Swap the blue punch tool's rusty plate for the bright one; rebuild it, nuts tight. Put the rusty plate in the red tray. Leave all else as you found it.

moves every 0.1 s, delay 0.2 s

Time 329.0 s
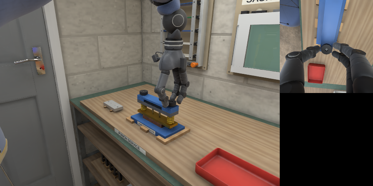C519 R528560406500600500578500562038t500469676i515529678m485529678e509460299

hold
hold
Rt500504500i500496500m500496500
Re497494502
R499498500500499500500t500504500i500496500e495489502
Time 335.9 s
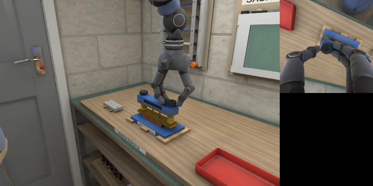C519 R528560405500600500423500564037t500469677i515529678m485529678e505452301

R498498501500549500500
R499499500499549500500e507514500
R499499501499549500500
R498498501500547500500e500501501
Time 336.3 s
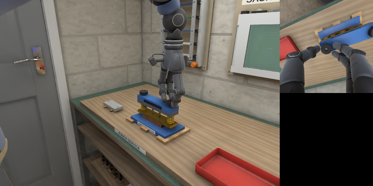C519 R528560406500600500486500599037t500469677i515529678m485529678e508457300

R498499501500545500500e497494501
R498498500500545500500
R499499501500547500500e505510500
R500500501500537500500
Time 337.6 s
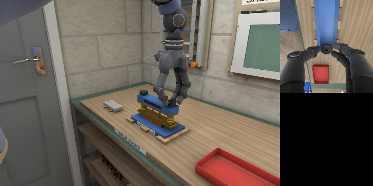C519 R527560405499600500582500557030t500473677i515526678m485525678e508458300

R499499501500490500500i500495500m500501500
R499499500500481500500t500502500i500499500m500499500
R499498500500470500500t500506499i500497499m500495499
R498498500500460500500t500510497i500494498m500492498
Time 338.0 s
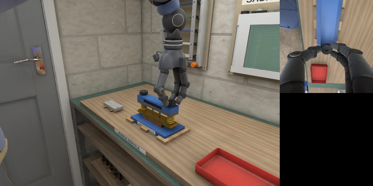C519 R527560406500600500575500566029t500472677i515522679m485525678e507456300

R499499501500455500500t500511497i500491497m500492498
R499499501500452500500t500511496e494489503
R499498501500451500500i500491497m500493498
R499498501500451500500e492488503
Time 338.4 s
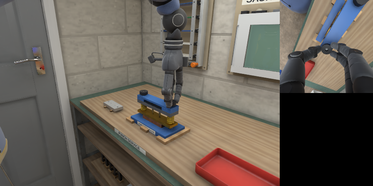C519 R527560405500600500525500597026t500474677i515522678m485522678e505452301

R499498501500451500500
R499498501500450500500e492488504
R500498501501449500500
R499498501501449500500e491486505
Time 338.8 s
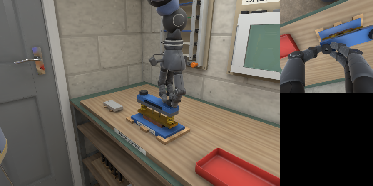C519 R528560405500600500463500593026t500473677i515522678m485522678e502448302

R499498501500449500500
R499498502500449500500
R499498502500449500500e490487507
R499498502501448500500
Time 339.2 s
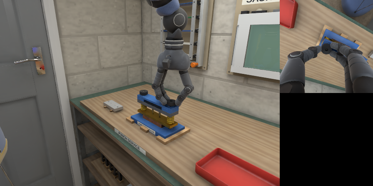C519 R528560405500600500409500542026t500473677i515521678m485521678e498442304

R498498502501448500500e488486508
R498498502500449500500
R498498502500449500500
R498498502501448500500e487486509
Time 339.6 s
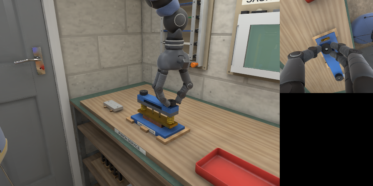C519 R528560405500600500405500468025t500474676i515522678m485522678e493435306

R498498502501448500500
R497498501501449500500
R497498501501448500500e486487511
R497498501500447500500
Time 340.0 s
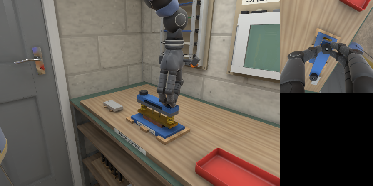C519 R528559406500600500453500412026t500474676i515522678m485522678e487428310

R497498501500447500500
R497498501501446500500
R497498500501445500500e483487514
R497498500501446500500
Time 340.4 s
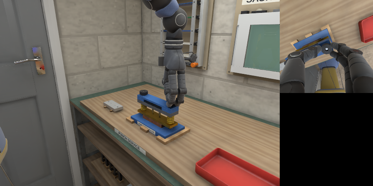C519 R528559406500600500528500404025t500474676i515522678m485522678e480422316

R497498500500447500500
R498498500500449501500
R498498500500456501500
R498498500501475500500e498500504
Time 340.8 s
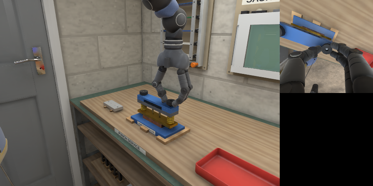C519 R527559406500600500592500461025t500474676i515522678m485522678e470415323

R498499500501492500500
hold
hold
Rt500506498i500494498m500495498e507505498
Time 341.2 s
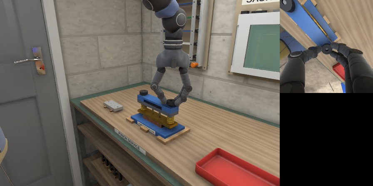C519 R527559406500600500600500492025t500474676i515522678m485522678e469414324

Rt500501500i500498500m500499500e510507495
R499498500500504500500t500499500i500501500m500501500e513509493
R499499500499510500500t500498500i500502500m500502500e517511490
R498499501499521500500t500497500i500504500m500503500e530522480
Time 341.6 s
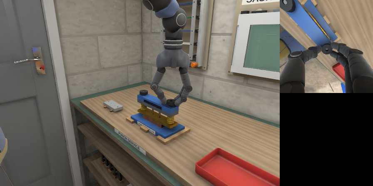C519 R527559406500600501600500492026t500474676i515523678m485523678e470415322

R499499501500533500500t500496500i500504500m500504500e533526478
R500499500500543500500t500498500
R499499501499549500500i500503500m500504500
R498499502499551500500m500502500
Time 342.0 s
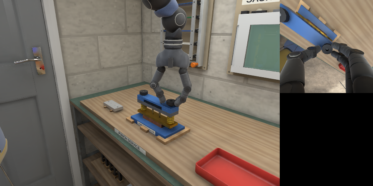C519 R527559406500600500593500464033t500471677i515526679m485526678e480422315

R499499502500552500500
R500499501500552500500e517517492
R499499500499552500500
R498499500499552500500
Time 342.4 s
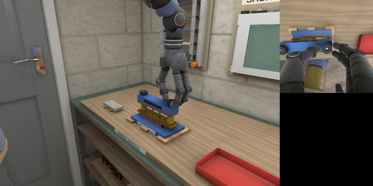C519 R527559406500600501535501406037t500470677i515529679m485529678e489431308

R499499501499552499500
R500499501499552500500e514517496
R499499501500552500500
R499499500500551500500
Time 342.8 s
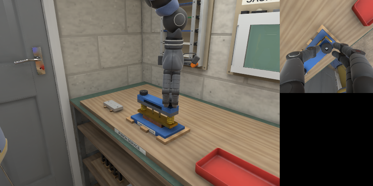C519 R528559406500600500460500408037t500470677i515529679m485529678e495437305

R499499500499550500500e511516497
R499499500499550500500
R498499501499550500500
R498499500499550500500e510515498
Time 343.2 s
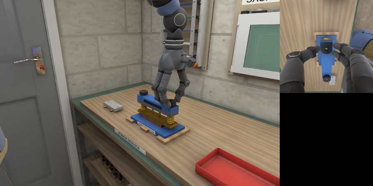C519 R528559406500600500408500461037t500470677i515529679m485529678e500444303

R499499500499549500500
R498498501499549499500
R499499500499550499500e509514498
R498499500500550500500
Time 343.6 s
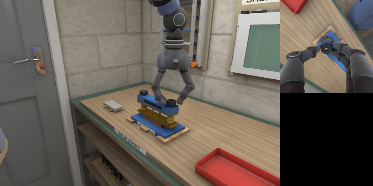C519 R528559405500600500405500532037t500470677i515529679m485529678e504450301

R498499501500549500500e509514498
R498499501500549500500
R498499501500550500500e507513500
R499499500499550500500
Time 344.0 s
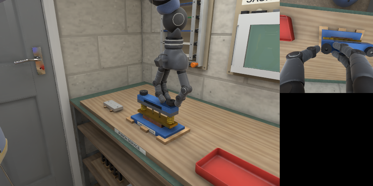C519 R528559405500600500451500587037t500470677i515529679m485529678e507455300

R499499501499549500500
R499499501500546500500e501502501
R498499501500545500500e497494500
R497498500500546500500
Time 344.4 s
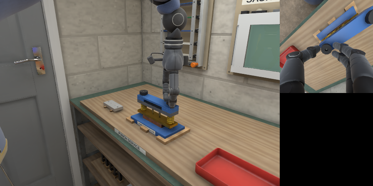C519 R527559406500600500522500598037t500470677i515529679m485529678e509458300

R498499500500548500500e505510499
R500499500500537500500
R499498501500517500500
hold
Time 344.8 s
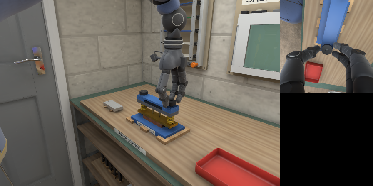C519 R527559405500600500578500563037t500470677i515529679m485529678e509460299

hold
Rt500501500i500498500m500498500
R499500501t500505500i500494500m500494500e499498503
Re497493503
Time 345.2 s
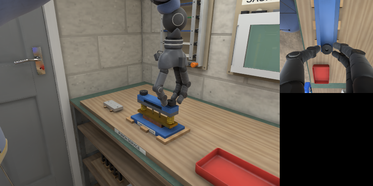C519 R527559406500600500582500557037t500470677i515529679m485529678e509460299

R499499501500499500500t500505500i500494500m500494500e496492503
R499498501500497499500t500500499i500494500m500494500e496493502
R499499500500493499500t500500499i500494499m500499499e500501501
R499499500500487500500t500502499i500498499m500498499
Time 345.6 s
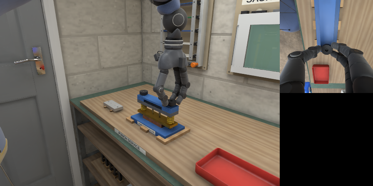C519 R527560406499600500582500558028t500473677i515523679m485524679e508457300

R499499500500476500500t500507498i500496498m500496498
R499498500500466500500t500511498i500494498m500492498
R499498501500457500500m500493498
R499498501500453500500t500511497i500492498m500492498e494489503
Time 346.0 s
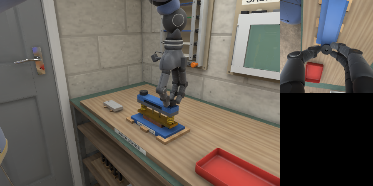C519 R527560406500600500564500577027t500473676i515522678m485523678e507456300

R499498501500451500500t500512496i500491497m500492497
R499498501500451500500e493488503
R500498501501451500500
R499498501501451500500i500492497e492487503
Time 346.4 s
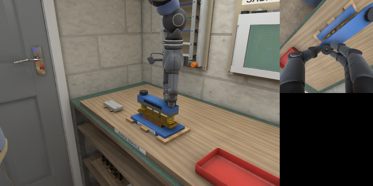C519 R527560405500600500500500600025t500474677i515521678m485522678e505452301

R499498501500450500500
R499498502500449500500
R499498502501449500500e490487504
R499498502501449500500
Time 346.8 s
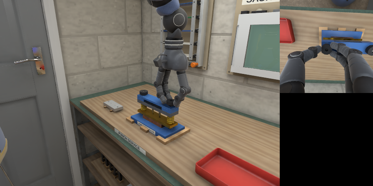C519 R528560405500600499433500574025t500474677i515521678m485522678e501446303

R499498502501448500500
R499498502501448500500e490486506
R499498502501449500500
R498498502500449500500
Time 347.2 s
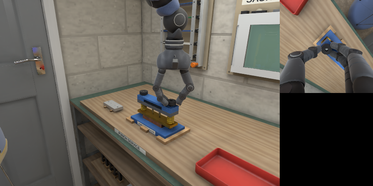C519 R528560405500600500400500508025t500474677i515521678m485522678e497440304

R498498502500448500500e487486510
R498498502501448500500
R497498502501448500500e486486509
R497498501500449500500
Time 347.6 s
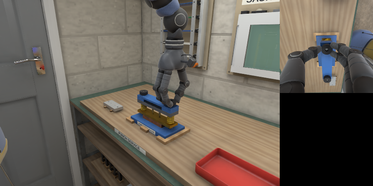C519 R528559406500600500422500437025t500474676i515522678m485522678e491433308

R497498501500448500500
R497498501500448500500e485486512
R497498501501447500500
R497498501500446501500
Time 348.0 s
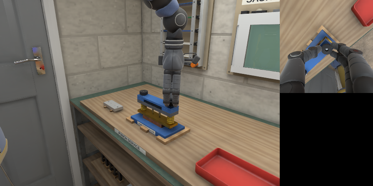C519 R528559406500600500497500400025t500474676i515522678m485522678e483424313

R498498500500445501500e483487516
R498498500500446500500
R497498500501446500500
R498498500501448500500
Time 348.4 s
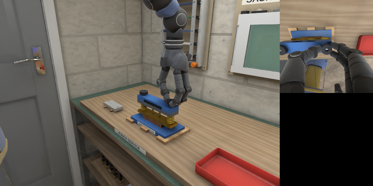C519 R528559406500600500569500428025t500474676i515522678m485522678e475418319

R498498500500450500500
R498498500500463500500e493497509
R499498500500483500500
R499498500500496500500
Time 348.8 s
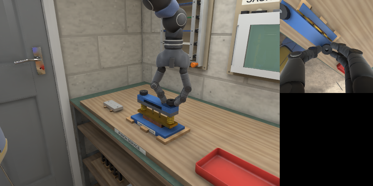C519 R527559406500600500599500488025t500474676i515522678m485523678e469414324

R499498500
Rm500492498
Rt500505499i500496499m500496499
Rt500499500i500501500m500501500e509506495
R499499500500503500500t500498500i500502500m500502500
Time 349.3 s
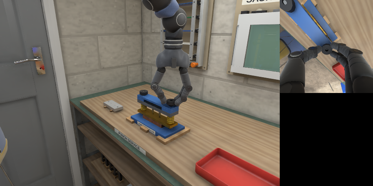C519 R527559406500600500600500492025t500474676i515522678m485523678e469414324

R499499500500506500500t500497500i500503500m500503500e514509492
R498499501500515500500t500497500i500504500m500504500e525517484
R499499501500527500500t500497500i500504500m500504500e533525477
R500499500499539500500t500499500i500504500m500503500
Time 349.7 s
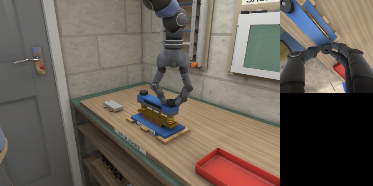C519 R527559406500600500599500485031t500471677i515524678m485525678e475418319

R499499501499547500500m500502500
R498498502499551500500
R498499501500552500500
R499499501500552499500
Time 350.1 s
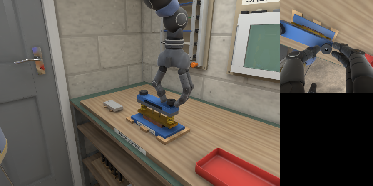C519 R527559406500600500573500432037t500469677i515529678m485529678e484426312

R500499501499552499500
R499499501499552500500e515516496
R499499501500552500500t500499500
R499499500500552500500
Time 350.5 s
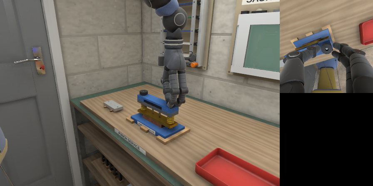C519 R528559406500600500514500401037t500470677i515529678m485529678e490432308

R499499500499552500500e513517495
R499499500499552500500
R498499501499551500500
R499499500499550500500e512516497
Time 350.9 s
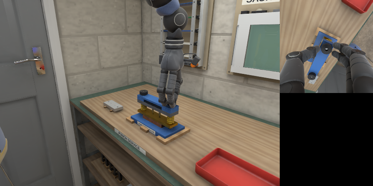C519 R528559406500600501442500419038t500469677i515529678m485529678e496438304

R499499500499550500500
R499499501500550500500
R498499501500549500500e510515497
R499499500499549500500
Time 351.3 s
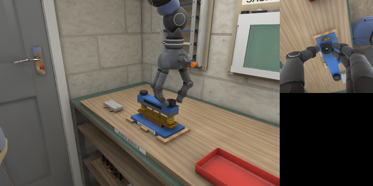C519 R528559406500600500401500489038t500469677i515529678m485529678e502447302

R498498500499550500500
R498499501499550500500e509515498
R499499500499549500500
R498499501499549499500e507513499
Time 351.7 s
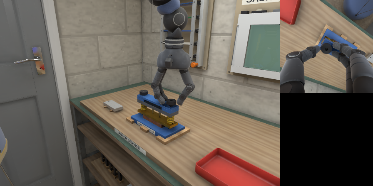C519 R528559406500600500414500551038t500469677i515529678m485529678e504451301

R498499501500550499500
R498499501500550500500e507513499
R499499501500550500500
R499499500499547500500e504508501
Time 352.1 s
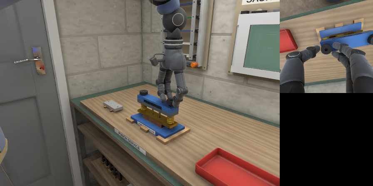C519 R528559405500600500470500595038t500469677i515529678m485529678e507456300

R498499501500545500500e498496501
R498498501500545500500
R498497501500547500500e503506500
R499500500500543500500
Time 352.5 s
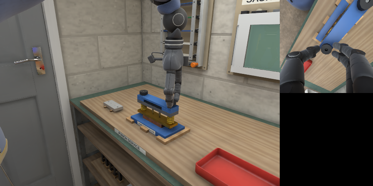C519 R528560406500600500539500592038t500469677i515529678m485529678e508458300

R499499501500525500500
hold
R498499501500501500500
hold
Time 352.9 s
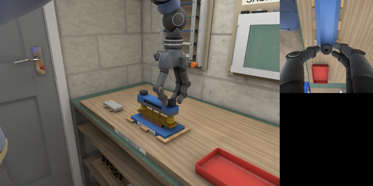C519 R527559406500600500582500557038t500469677i515529678m485529678e509460299

R499499500
hold
Rt500502500i500498500m500498500
Rt500506500i500494500m500494500e499497503
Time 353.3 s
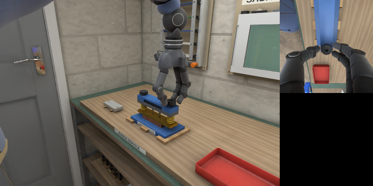C519 R527559406500600500583500556038t500469677i515529678m485529678e509460299

Re496492503
R499498501499499500500t500505500i500494500m500494500
R499498501500498500500t500500499i500494500m500494500e495490503
R499499501500494500500i500494500m500499500e499498500
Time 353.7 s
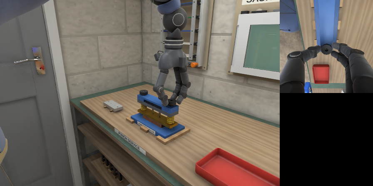C519 R527559406499600500583500556030t500473677i515525678m485525678e509459300

R499498500500489499500t500500499i500498499
R499499500500479500500t500506499i500497499m500496499
R498499500500469500500t500510498i500495498m500493498
R498498500500460500500t500511498i500493498m500493498
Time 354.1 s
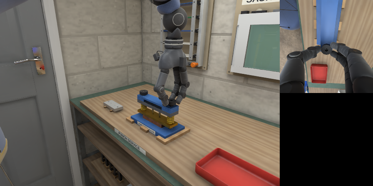C519 R528559406500600500575500566028t500471676i515521679m485523679e507456300

R499498500500454500500t500510497i500492497m500492497e495491501
R499498500500451500500t500511497i500491497m500491497
R499498501501451500500t500511496e493488502
R500498500501451500500
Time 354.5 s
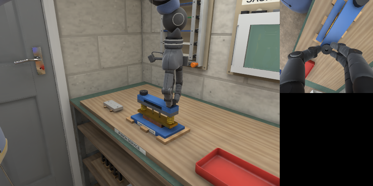C519 R527559405500600500523500597026t500474677i515522679m485522679e505452301

R499498501500451500500i500491497e492488504
R499498501500451500500
R500498501500450500500e491487504
R500498501501449500500
